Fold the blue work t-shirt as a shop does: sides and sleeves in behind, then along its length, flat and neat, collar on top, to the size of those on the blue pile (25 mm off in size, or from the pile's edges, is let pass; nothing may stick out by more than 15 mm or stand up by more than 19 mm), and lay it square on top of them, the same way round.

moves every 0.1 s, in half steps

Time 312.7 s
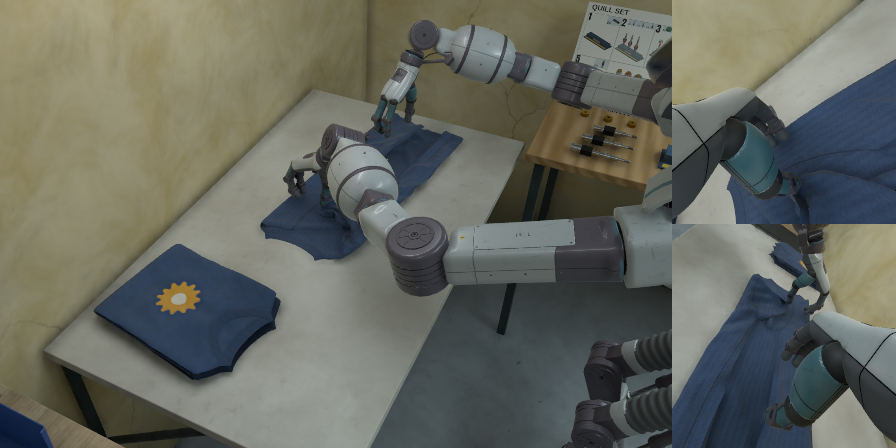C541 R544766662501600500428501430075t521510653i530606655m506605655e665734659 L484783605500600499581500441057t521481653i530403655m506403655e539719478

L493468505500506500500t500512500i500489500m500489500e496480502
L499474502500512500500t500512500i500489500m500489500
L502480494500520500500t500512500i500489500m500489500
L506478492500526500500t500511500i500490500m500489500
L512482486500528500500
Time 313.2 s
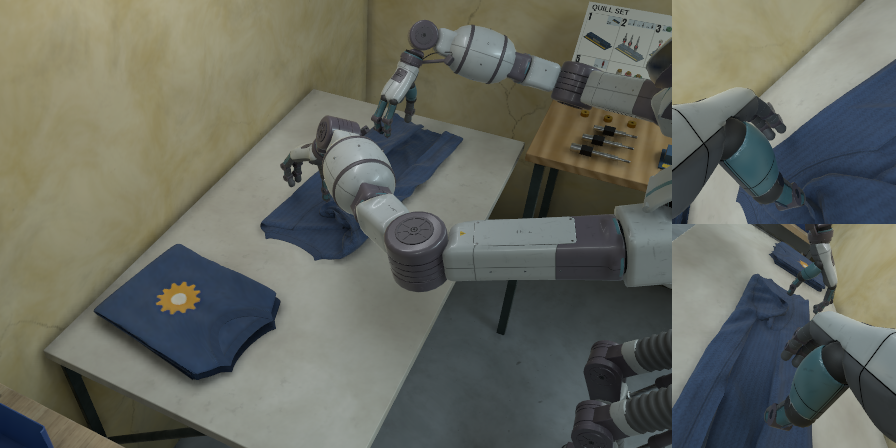C541 R544766662501600500428501430075t521510653i530606655m506605655e665734659 L484776605500600499573500432092t521499654i530385655m506386655e538715476

L517482486500528500500
L521486484501528498500
L523486482501528498500
L525488482501528498500e496492468
L527488481500528500500
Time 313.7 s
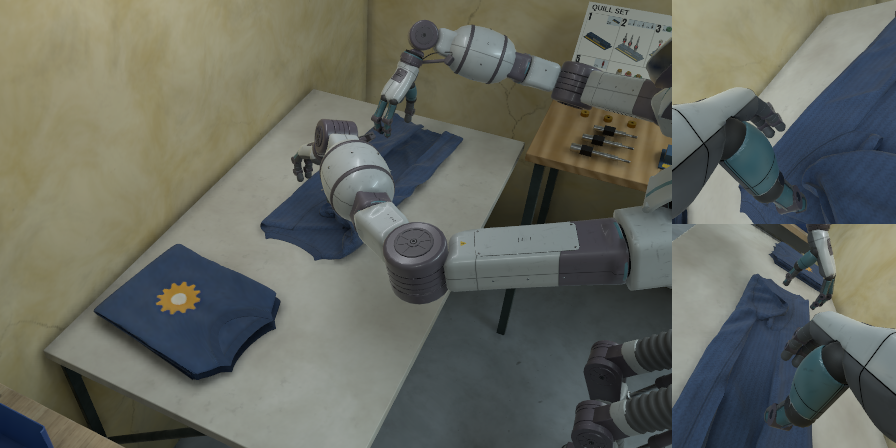C541 R544766662501600500428501430075t521510653i530606655m506605655e665734659 L490772601499600500554500416100t521502653i530383655m506382655e537714468

L525490479500528500500
L525496482498530499500
L521496484500528497500
L523498488500528497500
L522502487500528500500
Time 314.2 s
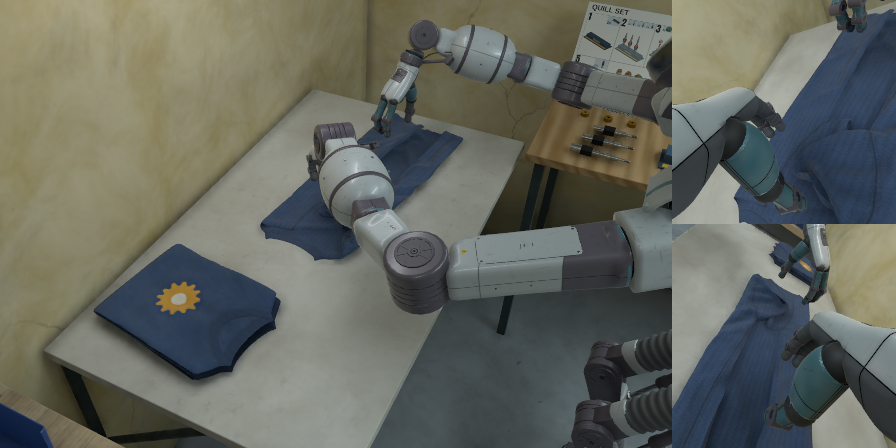C541 R544766662501600500428501430075t521510653i530606655m506605655e665734659 L496771596500600500532500405100t521502653i530383655m506382655e537715462

L523502488500528500500
L522504487500528500500
L523506488500528497500
L522510487498528499500
L520510488498528499500e501506496
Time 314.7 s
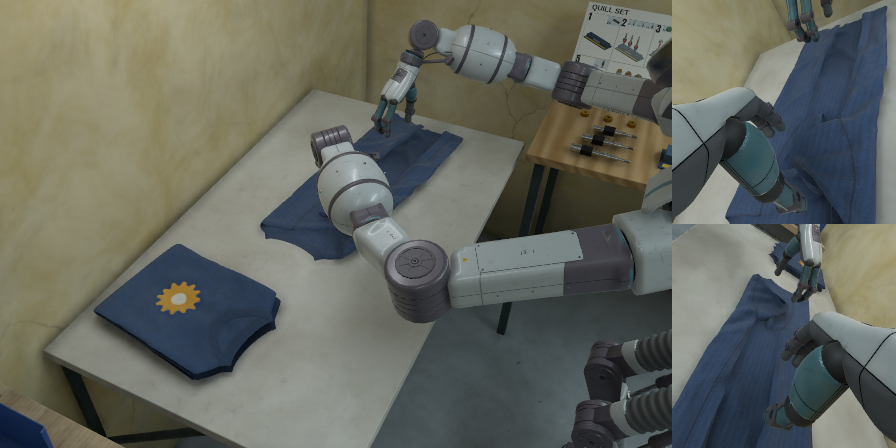C541 R544766662501600500428501430075t521510653i530606655m506605655e665734659 L501772593499600500508500400100t521502653i530383655m506382655e537717460

L522512490500530500500e500506500
L522512490500528500500
L519512490500524500500
L516512490498520499500
L514510493500516497500
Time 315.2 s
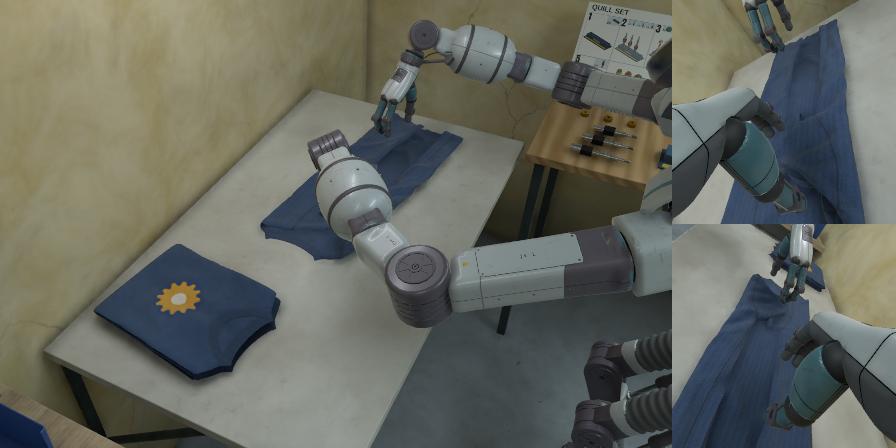C541 R544765662501600500428501430075t521510653i530606655m506605655e665734659 L506775590499600500485500401100t521502653i530383655m506382655e537720459

L511506496498512499500
hold
L500502500500502500500
L500500500
L500500500
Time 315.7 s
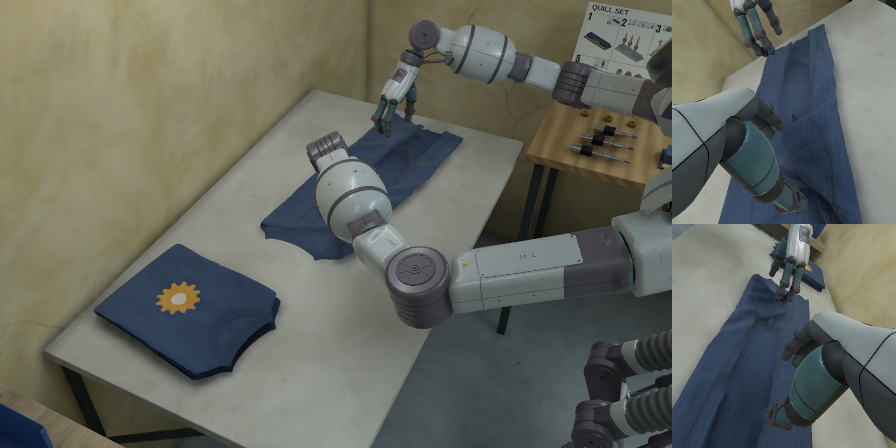C541 R544766662501600500428501430075t521510653i530606655m506605655e665734659 L508776590499600500480500402100t521502653i530383655m506382655e538721459

hold
L500502500
L500506500
L501510498500498500500
L503516500
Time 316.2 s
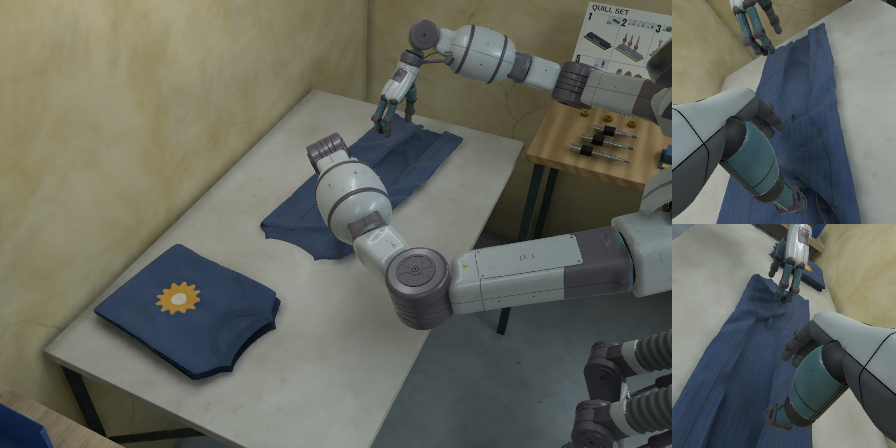C541 R544766662501600500428501430075t521510653i530606655m506605655e665734659 L508777590500600500480500402100t521502653i530383655m506382655e538721459

L504520498500496500500
L504526498500496500500
L503528497500494500500
L504528498
L504524498500496500500e502504494
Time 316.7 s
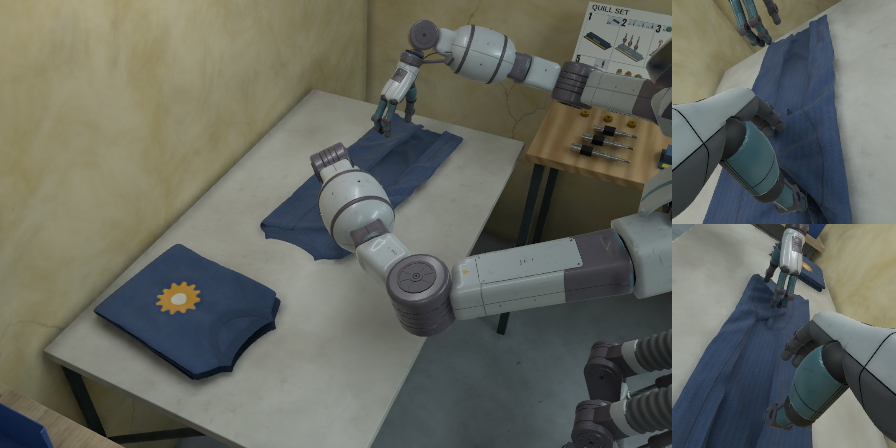C541 R544766662501600500428501430075t521510653i530606655m506605655e665734659 L509783590500600500484500401100t521502653i530383655m506382655e539724458

L504522498500496500500
L503518497500496500500
L503516497
L501508498
L500504500i500501500
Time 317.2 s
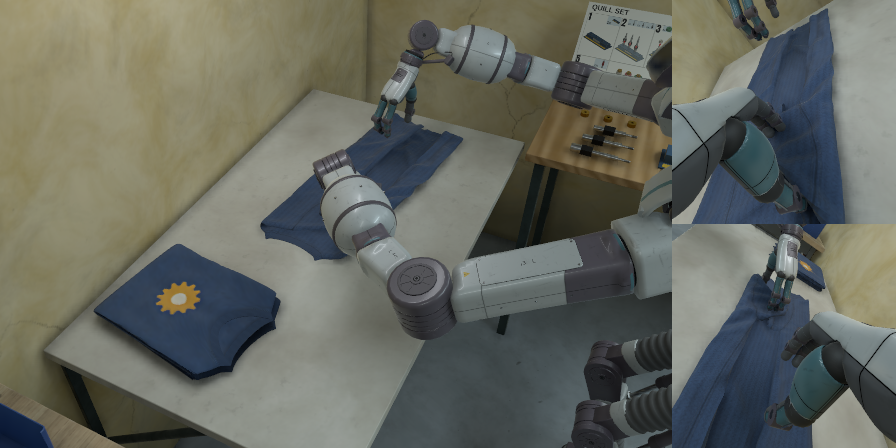C541 R544766662501600500428501430075t521510653i530606655m506605655e665734659 L509787589500600500486500401100t521502653i530383655m506382655e539725457

Lt501496501i499503501m500501500
Lt501493501i499505501m500502500
hold
Lt500495500i500503500m500502500
Li500502500m500502500
Lt500501500i500500499m500501500
L500502500m500501500
